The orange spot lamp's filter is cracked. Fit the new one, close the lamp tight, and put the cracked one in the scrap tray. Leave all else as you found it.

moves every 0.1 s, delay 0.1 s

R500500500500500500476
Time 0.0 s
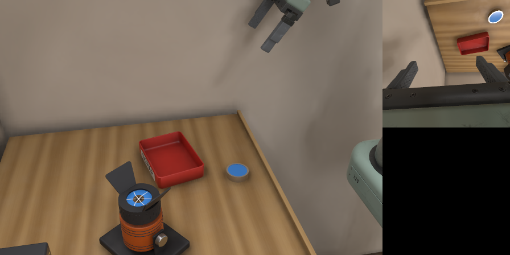C534 R536584466447585503510509401110e626501404

R496500494501498499500
R489500484503495498500
R480500471505491497500
R473501459508486495500
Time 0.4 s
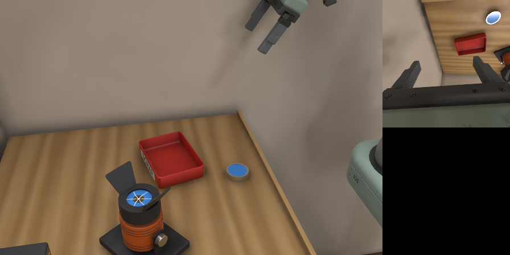C534 R533584461449586502515512402086e626501404

R470502453510482493500
R469502451510480492500
R468502451510477491500
R468504451510475491500
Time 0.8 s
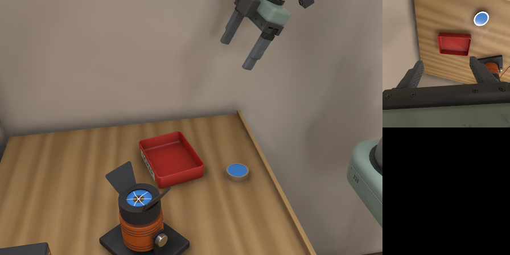C534 R519585441458591502544522413086e623500405

R468504451509474491500
R469504451508473490500
R468505451508472490500
R468506451507472491500
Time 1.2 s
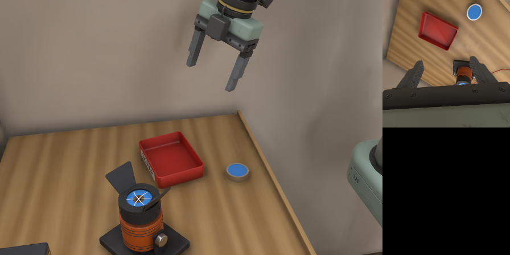C534 R505587419472596501578523442086e609500412

R469507451506472491500
R469508451505472491500
R469510451503474491500
R469512452502475492500
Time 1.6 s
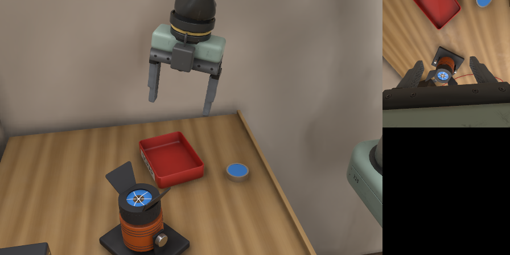C534 R491590397486599501597514482086e586504418

R470516454502476493500
R471521455501479493500
R477524464500483495500e455530493
R486525478500488497500
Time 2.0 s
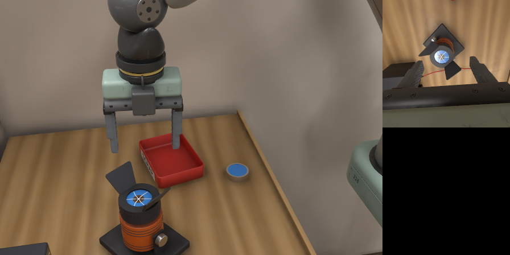C534 R478598377498600500599502516086e561516417

R494517491500494498500
R498507497
hold
hold
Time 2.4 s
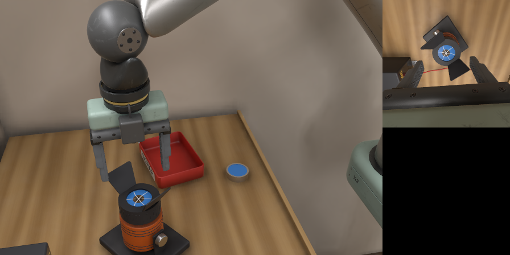C534 R475604373500600500597500524086e552523415

hold
R500502500
R500513499
R500526498
R500534498
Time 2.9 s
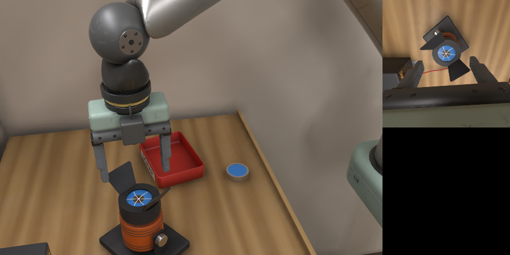C534 R475606373500600500597500524086e551523415

R500536499
R500529500
R500518500
R501508500
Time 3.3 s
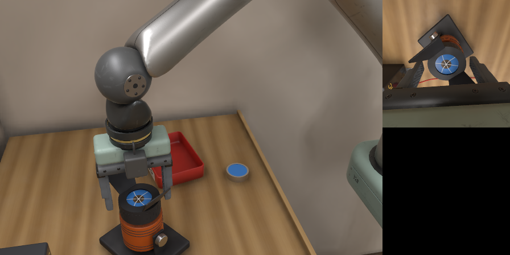C534 R475620373500600500597500524086e547527414

R500502500
hold
hold
hold
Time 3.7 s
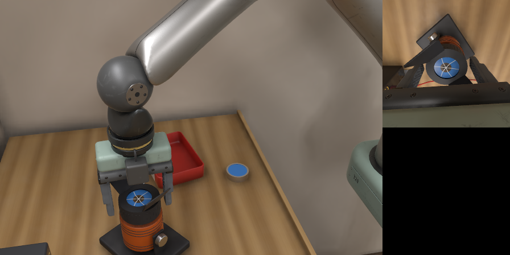C534 R475622373500600500597500524086e547527414

R500500500499499500460
R500500500499499500460
R500500500500500500460
R499500500500500500490
R499501500500499501490
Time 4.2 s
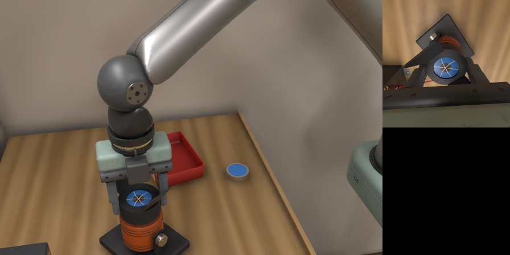C534 R475622373500600500597500525068e547527415

R499503500500497500490
R499504500500492500500e496503505
R499504500500485500500e496504507
R499504500500478500500e496504507
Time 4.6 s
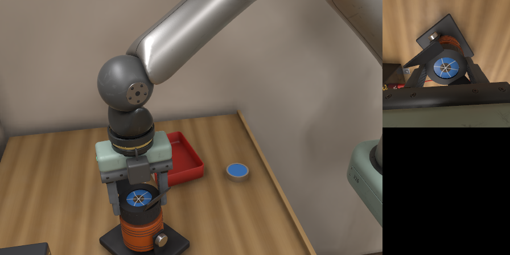C534 R475622373500600500595500530068e546527415

R499503500500470500500e496505508
R499503500500461500500
R499503500500453501500
R499502500500450501500e493509515
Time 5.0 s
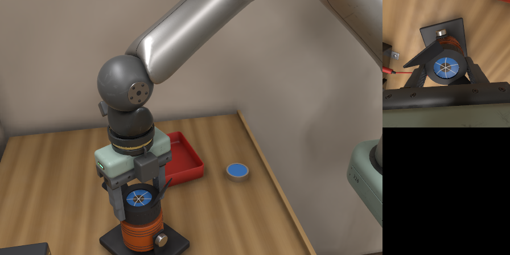C534 R475622373500600499573500569068e545529419

R499502500500448501500
R499501500500448500500
R499501500500448500500e493511514
R499500500500448500500
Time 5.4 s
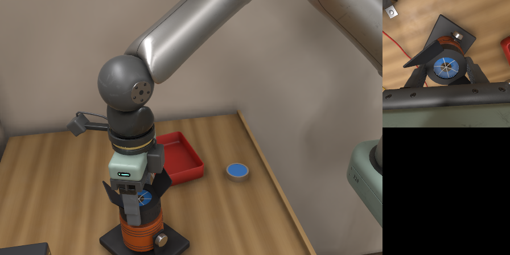C534 R475622373500600500505500600068e543533425

R499500500500448500500
R499500500500448500500e492512514
R499499500500448500500
R500499500500448500500e493513512
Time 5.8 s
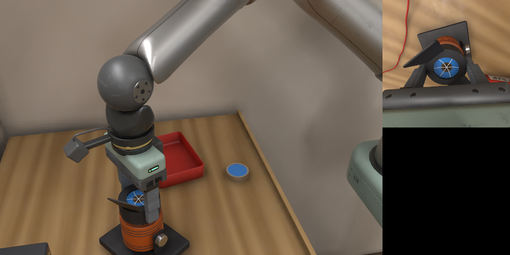C534 R475622373500600500432500574068e540537431

R500499500500448501500
R500499500500448500500e494514511
R499499500500449500500
R499499500500449500500
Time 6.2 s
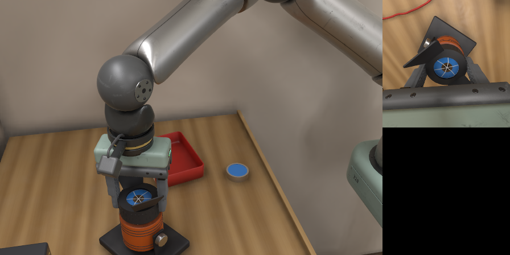C534 R475622373500600500400500503068e537543436

R499499500500449500500e494514510
R499499500500448500500
R499499499500448500500
R499499499500449500500e495515508
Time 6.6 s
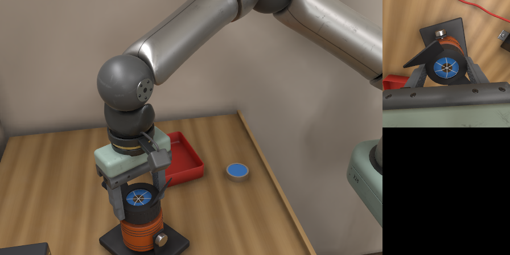C534 R475622373500600500427500432068e534549440

R499500500500449500500
R500499500500453500500
R500500499500462500500
R500500499500475500500e497508503
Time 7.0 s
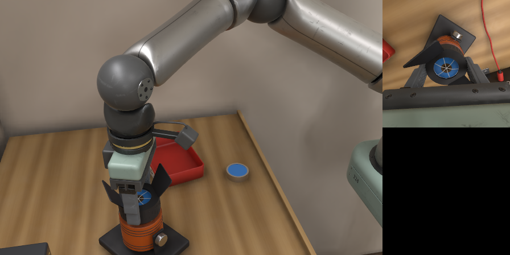C534 R475622373500600500494500400068e532555442

R500500499500489500500
hold
hold
hold
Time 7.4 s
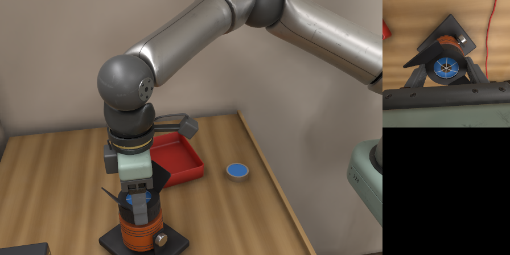C534 R475622373500600500517500401068e531557443

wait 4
R500500499500500500518
hold
R500500499
hold
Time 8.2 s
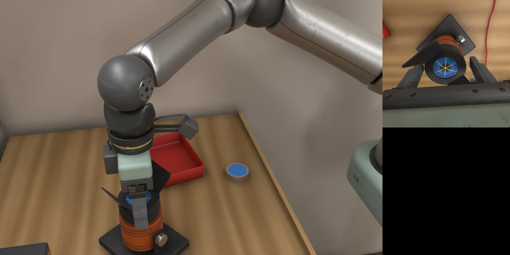C534 R475622373500600500517500401086e532557443

R500492500
R500478500
R500466500500502500500
R500460501500507500500
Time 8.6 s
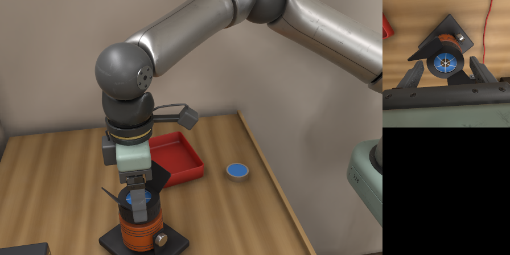C534 R475616373500600500516500401086e532554443

R500467501500520500500e507485495
R501484500500539500500e506488495
R500498500500551500500
R500501500500554500500
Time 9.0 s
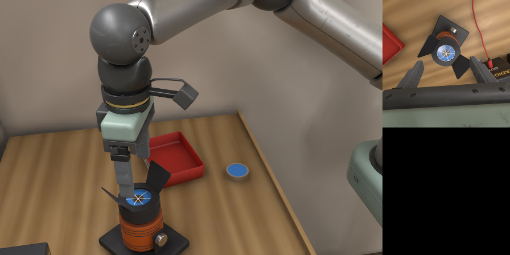C534 R475605373500600500474500403086e536547440

R500500500499555500500e507486493
R500500500500556500500
R500500500500556500500
R500499500500555500500e507487491
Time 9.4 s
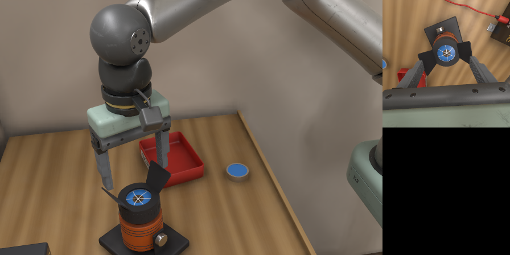C534 R475605373500600500410500456086e539541437

R500500501500555500500
R500500500500555500500
R500500499499555500500e507488490
R500500500499555500500
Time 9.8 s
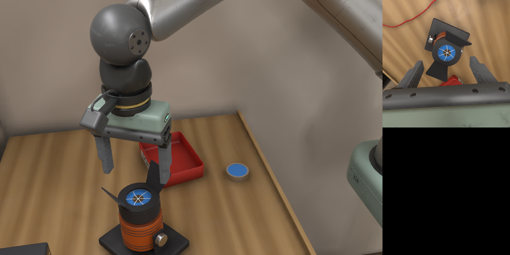C534 R475605373500600500407500537086e543534432

R500500501500555499500
R500499499500555500500e507490487
R499500500500555500500
R500500501500555500500
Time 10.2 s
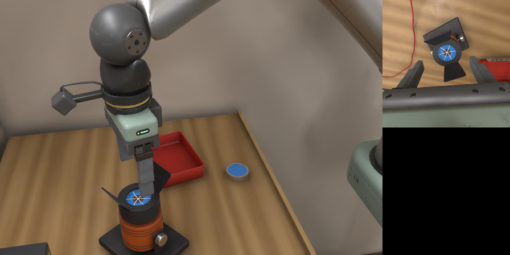C534 R475605373500600500466500594086e546529427

R501500500500555500500e507491488
R500500500500555500500
R500500500500555500500
R500499499500556500500e506493488
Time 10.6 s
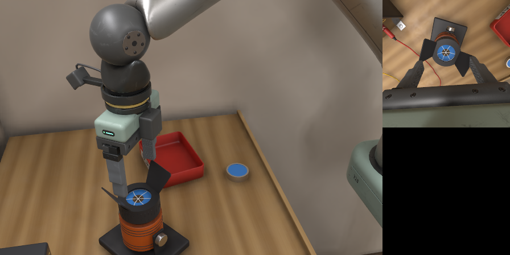C534 R475605373500600500548500588086e549525421

R500500500499555500500
R499501501499555500500
R501500499500555500500
R500499499500555500500e505496488
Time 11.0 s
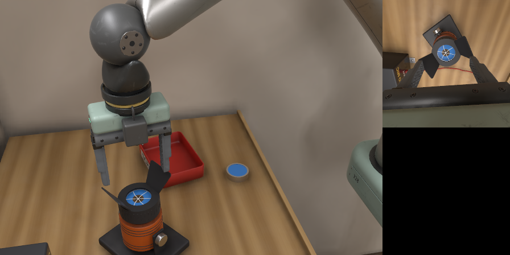C534 R475605373500600499597500522086e552522416

R500508500500548500500
R500524501500535500500
R500533500500520500500
R500534500500508500500
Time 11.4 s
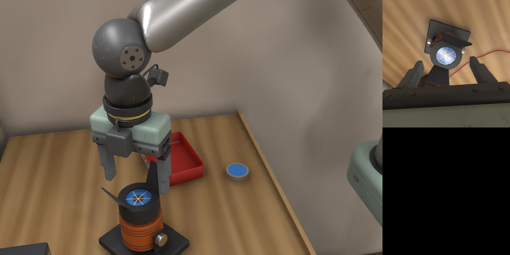C534 R475612373500600500592500460086e552522411

R500527499
R500517500
R500508500
hold
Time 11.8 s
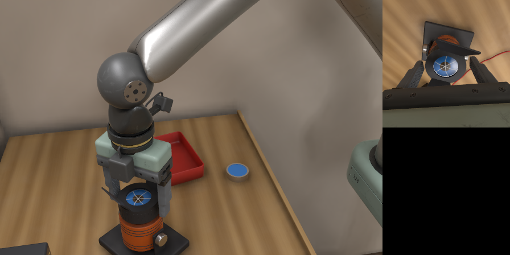C534 R475622373500600500590500457086e549525409

hold
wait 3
R500500501
hold
R500500501
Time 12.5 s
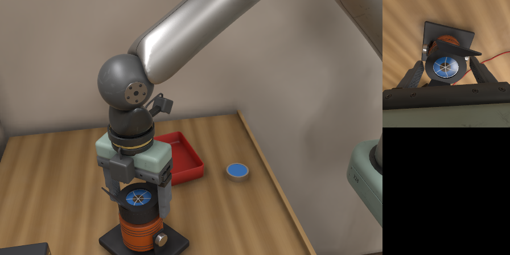C534 R475622373500600500590500457086e549525409

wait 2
R500500500500500500460
R500500500500500500460
R500500500500500500460
R500500500500500500490
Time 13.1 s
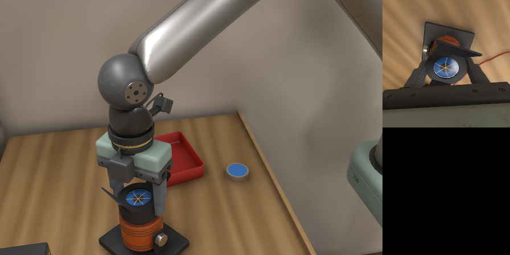C534 R475622373500600500590500457069e549525410

R500500500500498500490
R500500500500488500490e497503507
R500500500500475500500
R500500500500461500500
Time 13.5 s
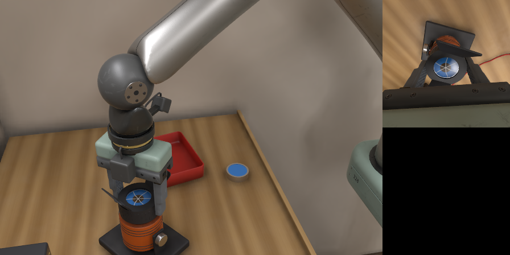C534 R475622373500600500593500464069e549525411

R500500500500450500500
R500500500500446500500e494506515
R500500500500446500500
R500500500500446500500
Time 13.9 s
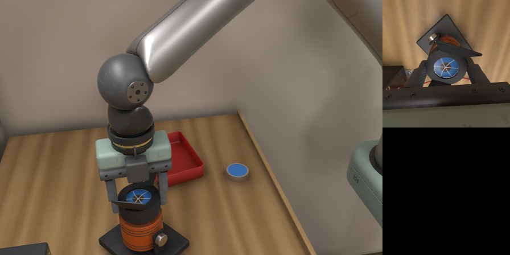C534 R475622373500600500594500533069e547527416

R500500500500445500500e493508516
R500500500500445500500
R500500500500445500500
R500500500500446500500e493511516
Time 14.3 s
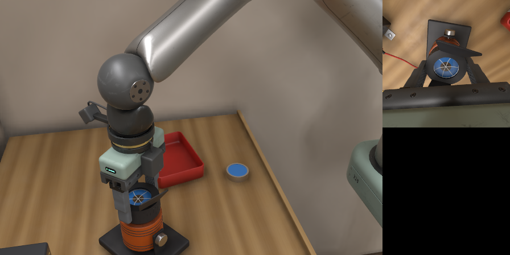C534 R475622373500600500539500592069e544531423

R500500500500446500500
R500500500500446500500
R500500500500446500500e493512514
R500500500500445500500
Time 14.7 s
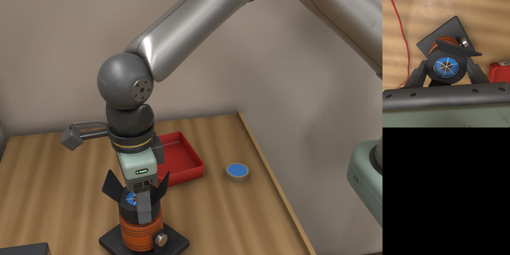C534 R475622373500600500458500591069e541535429

R500500500500445500500e493514513
R500500500500446500500
R500500500500446500500e493514512
R500500500500445500500
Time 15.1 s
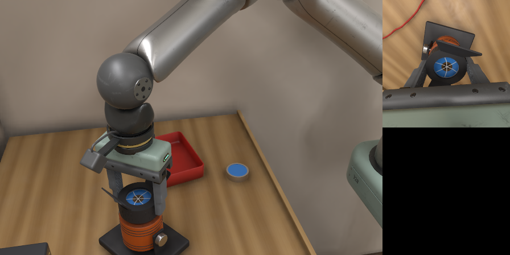C534 R475622373500600499405500530069e538541434

R500500500500445501500e493515510
R500500500500446501500
R500500500500448501500
R500500500500456501500e495512508
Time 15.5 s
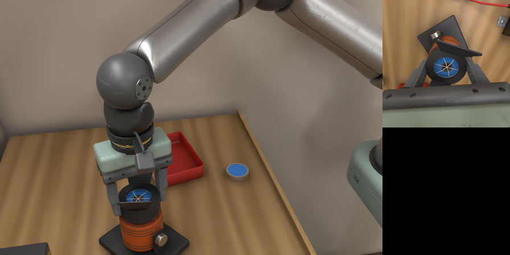C534 R475622373500600500414500450069e535548439

R500500500500467501500
R500500500500482501500
hold
hold
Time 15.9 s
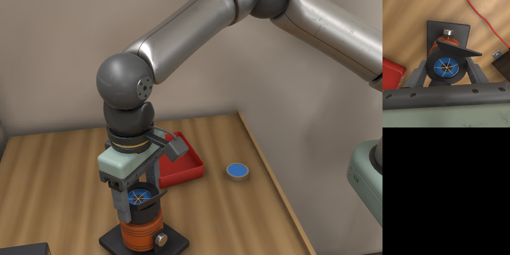C534 R475622373500600500449500414069e533551441

R500500500500500500517
hold
hold
hold
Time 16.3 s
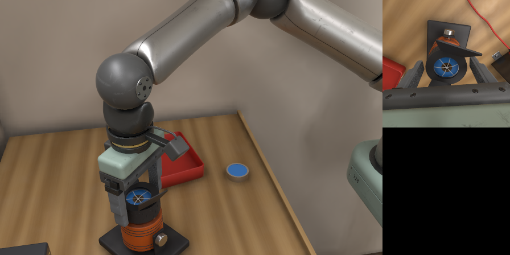C534 R475622373501600500449500414086e533552441

R500498500
R500486500
R500472500500502500500
R500462500500510500500
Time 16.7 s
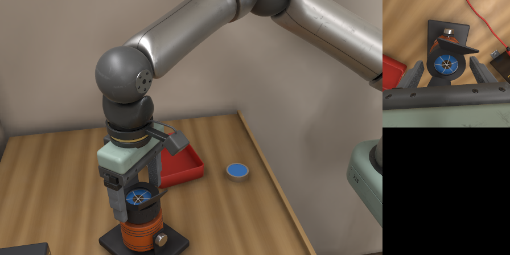C534 R475617373500600500449500414086e534550441

R500462500500520500500e509483494
R500476500500534500500e508485494
R500492500500546500500e507486493
R500499500500551500500e507486492
